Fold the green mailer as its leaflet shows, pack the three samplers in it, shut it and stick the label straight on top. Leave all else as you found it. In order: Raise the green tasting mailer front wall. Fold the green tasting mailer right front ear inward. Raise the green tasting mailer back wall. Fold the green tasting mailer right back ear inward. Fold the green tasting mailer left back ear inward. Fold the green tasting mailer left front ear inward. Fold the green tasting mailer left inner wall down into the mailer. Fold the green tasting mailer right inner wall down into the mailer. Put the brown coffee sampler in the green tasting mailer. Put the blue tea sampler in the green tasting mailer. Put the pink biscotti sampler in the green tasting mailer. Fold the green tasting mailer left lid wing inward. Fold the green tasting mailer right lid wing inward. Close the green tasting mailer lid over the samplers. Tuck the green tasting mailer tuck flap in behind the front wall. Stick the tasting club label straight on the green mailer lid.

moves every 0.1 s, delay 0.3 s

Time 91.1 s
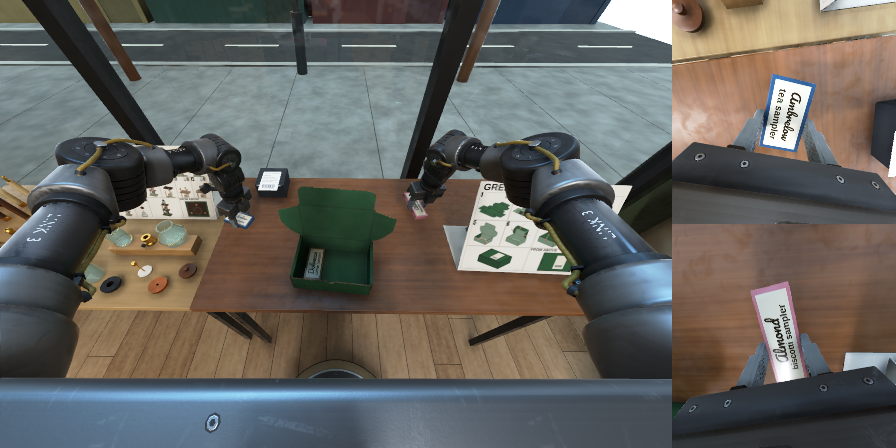C552 R580658395497599516599500517044e591563328 L418658379485599506536499593052e406563326 E500552

hold
hold
hold
R500499499 L499499498
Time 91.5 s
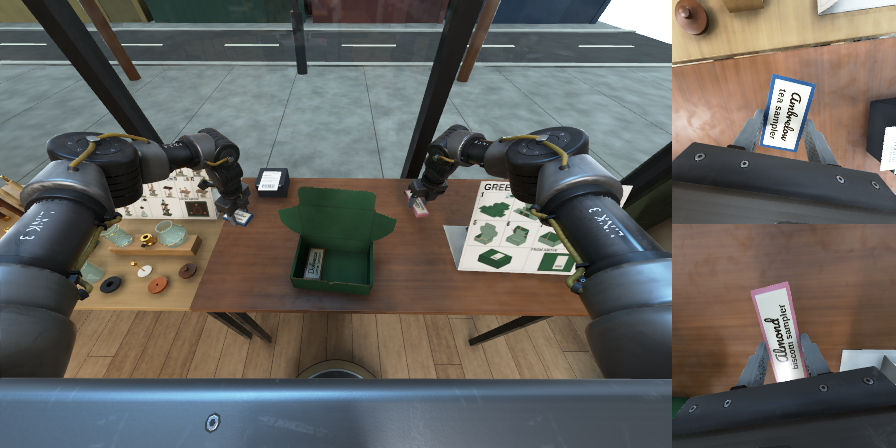C552 R580657394497599516599500517044e592561327 L418657379485599506536500593052e406561325 E500552

hold
R500499500
hold
hold
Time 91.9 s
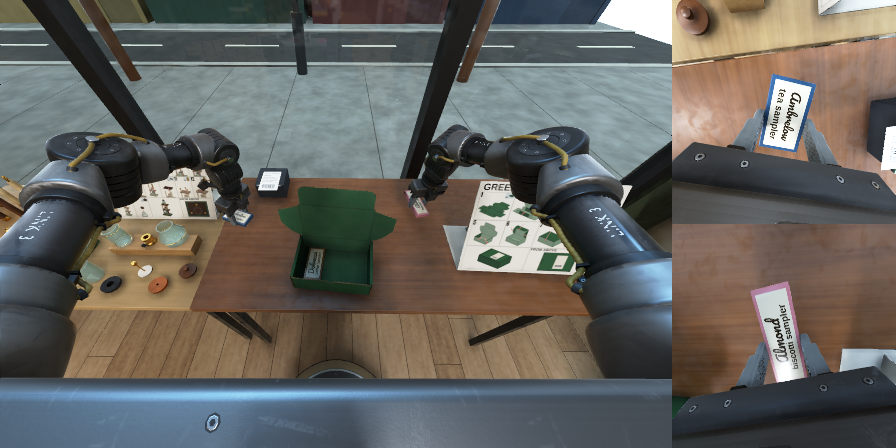C552 R580656394497599516599500517044e592561327 L417656379485599506536500593052e406561325 E500552

hold
R496497477499503500500e526494493 L513494482500508500500
R492492455499505500500e548489486 L526488465500516500500
R491487442500506500500e554485480 L533483454500520500500
R490486440500506500500e543488481 L534482452499520499500
